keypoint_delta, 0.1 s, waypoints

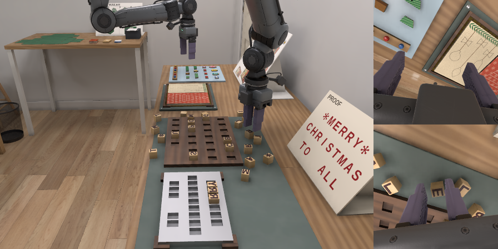R 200 414 863, 0 100 0, 54 0 -84, 30. L 0 318 1421, 0 100 0, 36 0 -93, 94. Base. Camera 465, 0 43 90, 100 1 0

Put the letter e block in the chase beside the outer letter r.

R500514498501500501500500500 L500500500 B500501500
